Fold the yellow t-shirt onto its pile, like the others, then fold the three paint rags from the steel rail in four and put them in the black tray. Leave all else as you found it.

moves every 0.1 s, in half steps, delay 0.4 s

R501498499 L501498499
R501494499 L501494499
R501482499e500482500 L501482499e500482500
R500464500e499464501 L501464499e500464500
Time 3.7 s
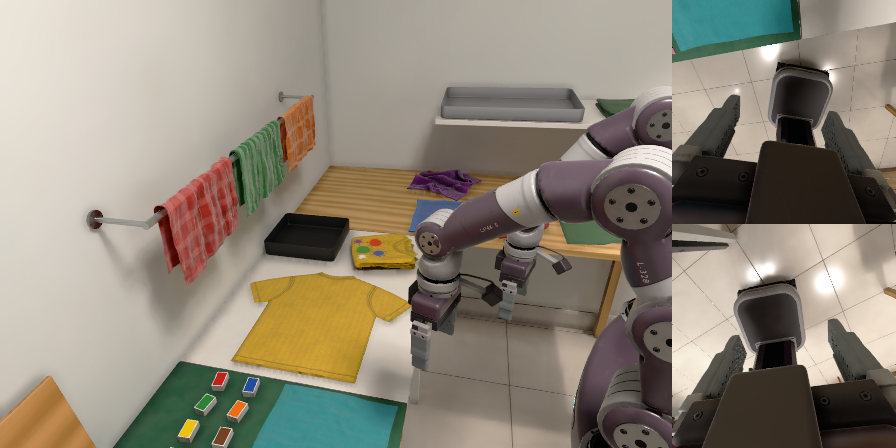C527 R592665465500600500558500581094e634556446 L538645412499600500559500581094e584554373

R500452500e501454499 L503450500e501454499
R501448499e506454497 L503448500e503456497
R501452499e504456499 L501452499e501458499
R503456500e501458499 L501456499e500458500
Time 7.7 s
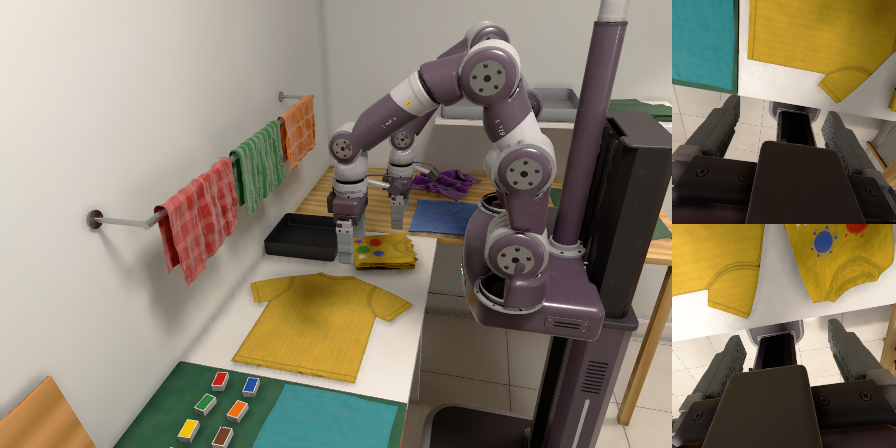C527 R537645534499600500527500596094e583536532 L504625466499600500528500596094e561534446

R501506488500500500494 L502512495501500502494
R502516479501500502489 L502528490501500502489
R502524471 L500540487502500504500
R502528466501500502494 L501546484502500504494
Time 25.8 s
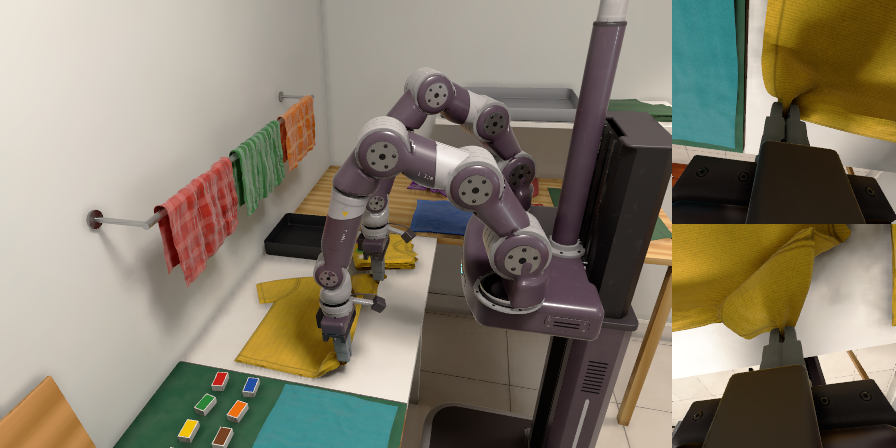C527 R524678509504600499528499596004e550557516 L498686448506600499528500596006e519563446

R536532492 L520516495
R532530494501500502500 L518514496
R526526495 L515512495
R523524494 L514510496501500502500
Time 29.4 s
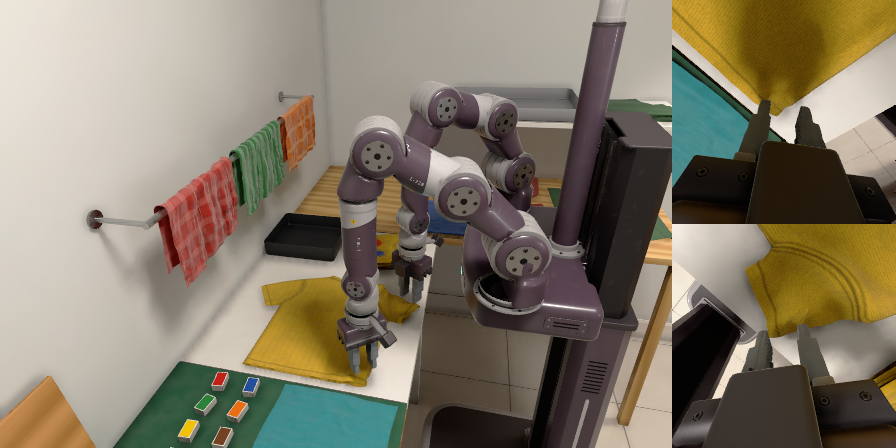C527 R541688504500600500426500567031e553562509 L507688444499600500595500532031e517561443

R503498501500464500500 L500498500500530500500
R503498501500464500500 L500498500500530500500
R503500503499464498500e499500503 L500498500500532500500
R501498502497464499500 L500498500500532500500
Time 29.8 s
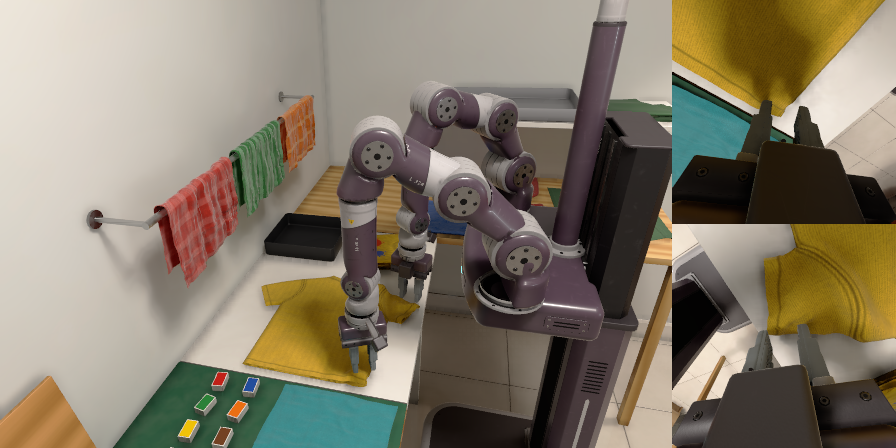C527 R541688504500600500410500544031e553562509 L507688444500600500600500509028e516561443

R501498502498464501500 L503498501500530500500
R503498501500466500500 L503498501500528500500
R503498501500478500500 L500498500500518500500
hold
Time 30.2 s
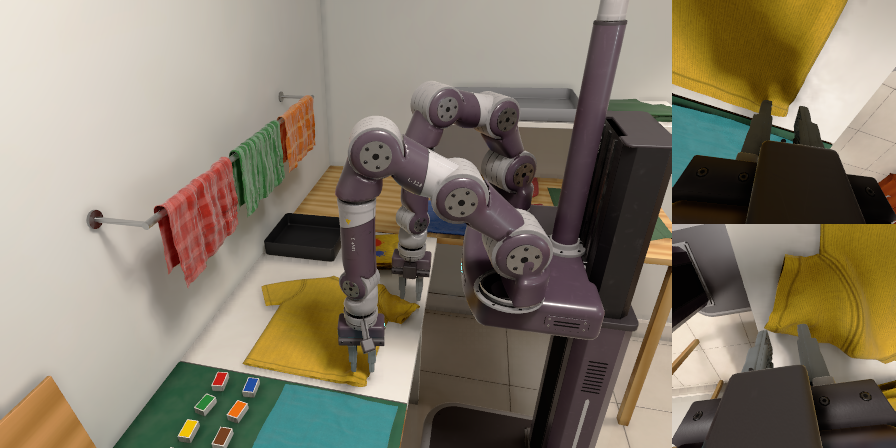C527 R541688505500600500402500518031e553562510 L506688444500600500599500485028e515561443

hold
L503498501
hold
hold
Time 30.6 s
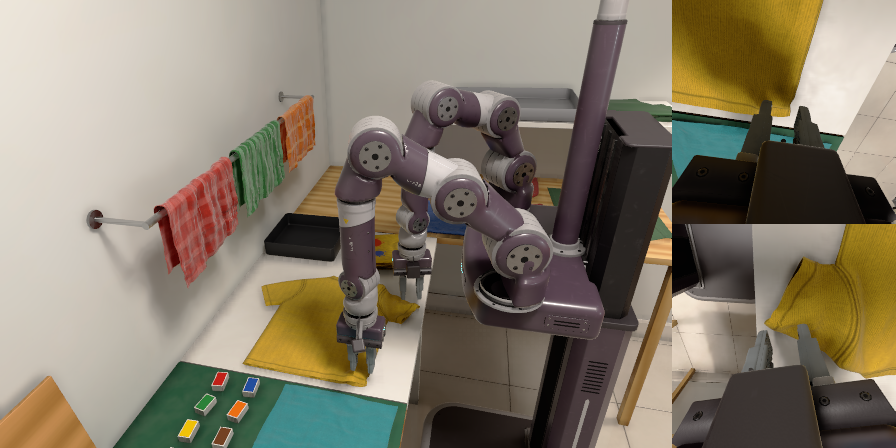C527 R541688505500600500400500502031e553562510 L506688444500600500596500472028e515562443

R504504498 L502504499
R505510496 L500510496
R504516494 L499516494
R504520494 L499518494
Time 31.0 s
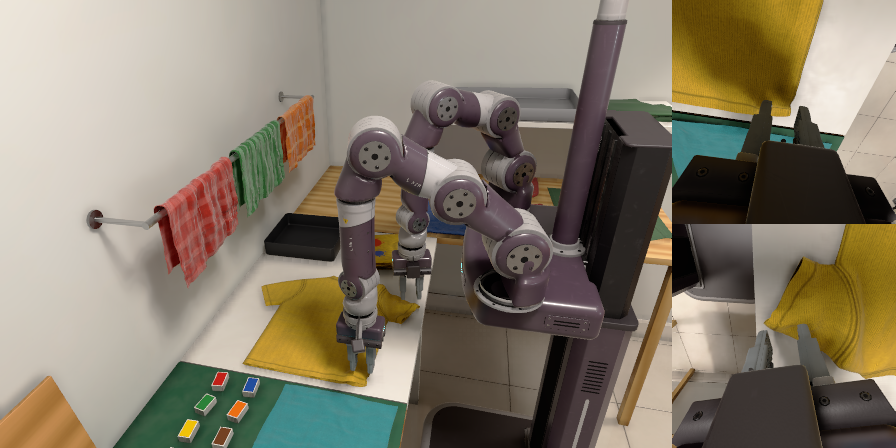C527 R541688505500600500400500502031e553562510 L506688444500600500596500472028e515561443

R505524496 L500520496
R504524498 L501522497
R502518499 L503518501
R502512499500500500497 L503512501
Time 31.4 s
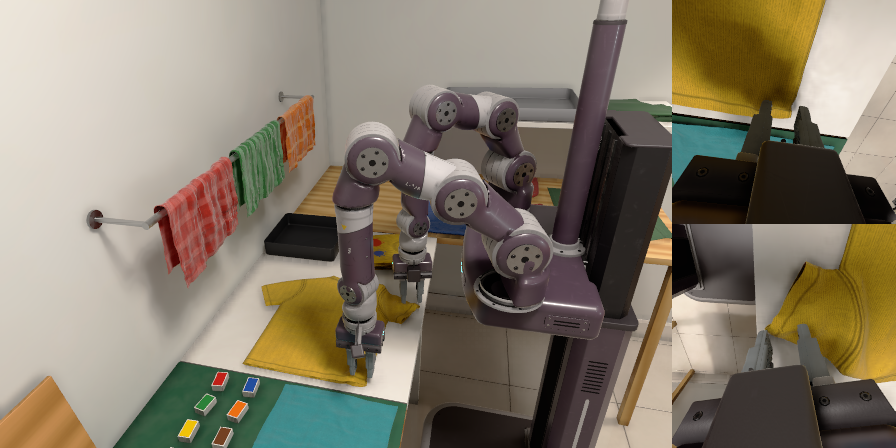C527 R542691503500600500400500502031e552565508 L506691442501600500596499472028e514565442

R503506501 L503506501
L503502501501500502497
Re511506506
R503502501500500500500
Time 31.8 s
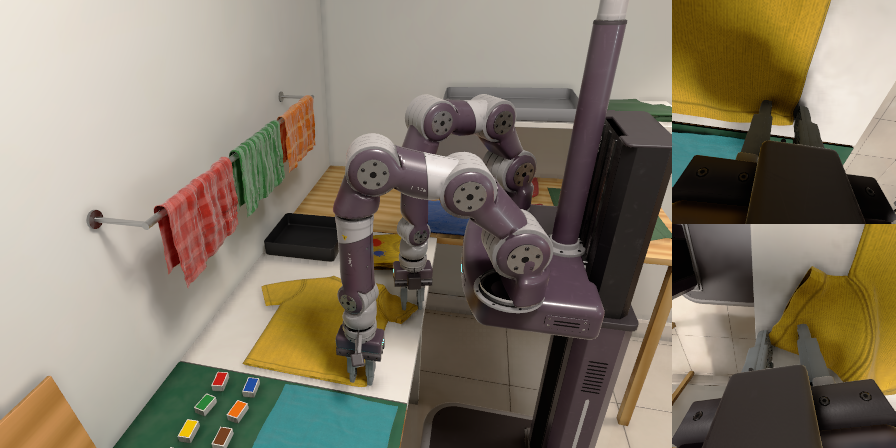C527 R542696503500600500400500502028e550569506 L506696442500600500596500472028e514569442

hold
R503502501500500500494 L502502499499500498496
hold
L504502500
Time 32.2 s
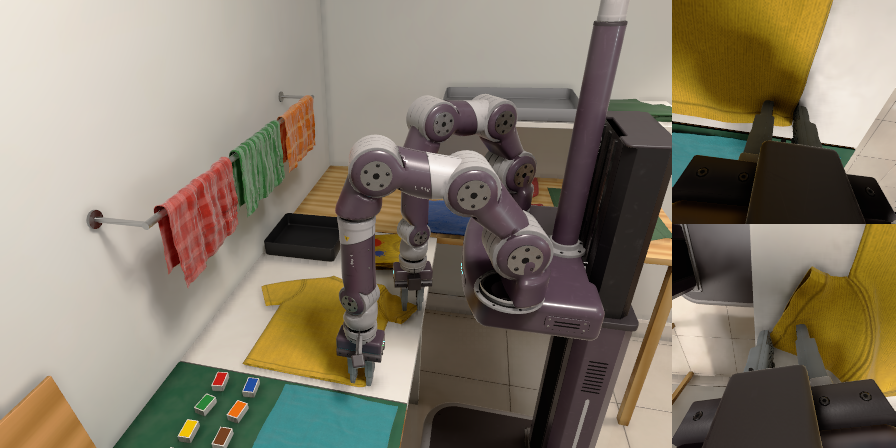C527 R542696503500600500400500502028e551569507 L506696442499600500596501472025e515569442

hold
R503502501500500500492 L504502500500500500493
hold
hold
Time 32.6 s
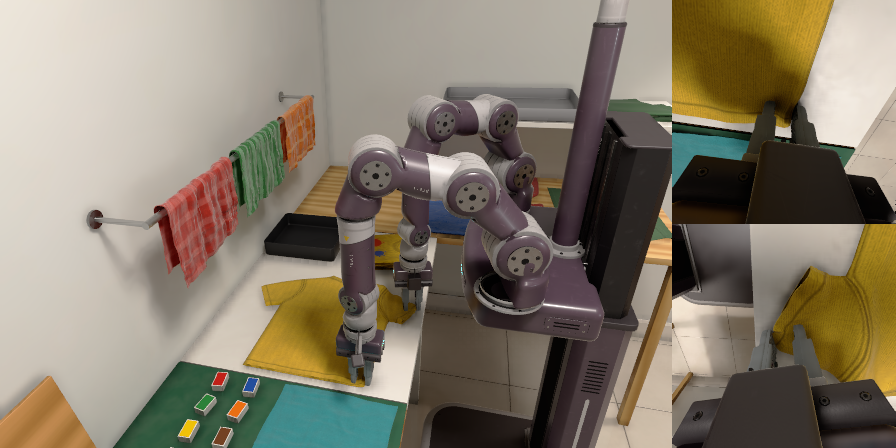C527 R542696503500600500400500502022e552569507 L505696442499600500596501472021e515569442

hold
R503502501500500500494 L504502500499500498494
hold
hold
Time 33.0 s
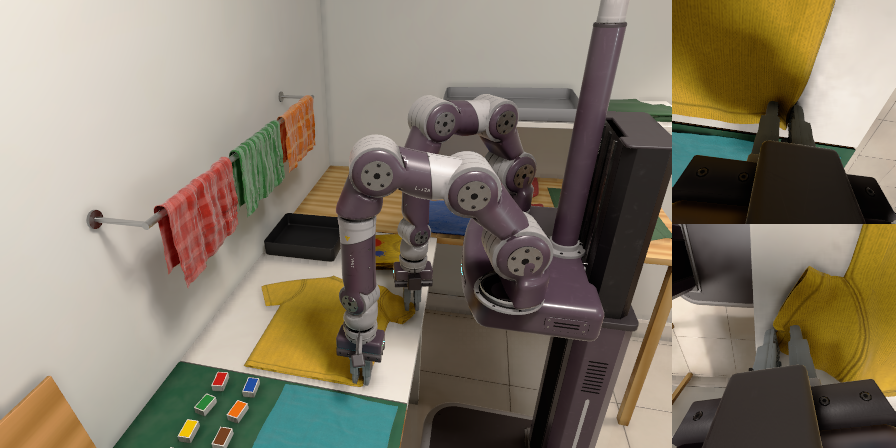C527 R542696503500600500400500502015e552569507 L505696442499600500596501472015e515569442

hold
R503502501502500499495 L504502500501500497495
hold
R503502501500500500500 L504502500500500500500
hold
